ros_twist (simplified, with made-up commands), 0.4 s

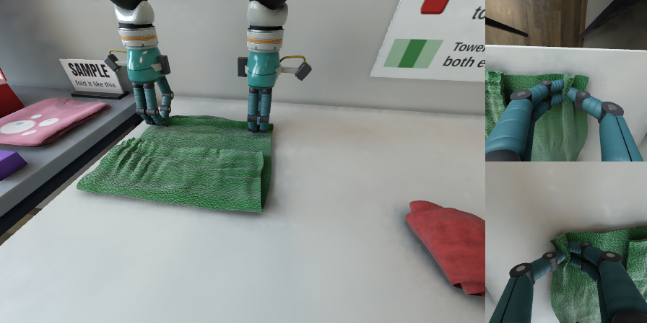R 570 -38 836, -1 0 -100, -99 17 1, 0, tips 0 -8 141, 12 8 143, -12 9 144. L 599 183 836, 0 1 -100, 98 -18 0, 1, tips 0 8 141, 12 -9 144, -12 -9 144. Base. Head 0 40. Camera 193 0 1049, 77 0 -64, 0 -100 0

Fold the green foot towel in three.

right_twist: {linear: {x: -0.007, y: 0.001, z: 0.005}, angular: {x: 0.00, y: 0.00, z: 0.00}}
right_gripper: {position: 0.000}
right_thumb: {thumb_x: 0.000, thumb_y: 0.000, thumb_z: 0.000}
right_index: {index_x: 0.000, index_y: 0.000, index_z: 0.000}
right_middle: {middle_x: 0.000, middle_y: -0.006, middle_z: -0.003}
left_twist: {linear: {x: -0.005, y: 0.000, z: 0.002}, angular: {x: 0.00, y: 0.00, z: 0.00}}
left_gripper: {position: 0.000}
left_thumb: {thumb_x: 0.000, thumb_y: 0.000, thumb_z: 0.000}
left_index: {index_x: 0.000, index_y: 0.003, index_z: 0.001}
left_middle: {middle_x: 0.000, middle_y: 0.000, middle_z: 0.000}
cmd_vel: {linear: {x: 0.000, y: 0.000}, angular: {z: 0.000}}
head: {pan: 0.00, tilt: 0.00}
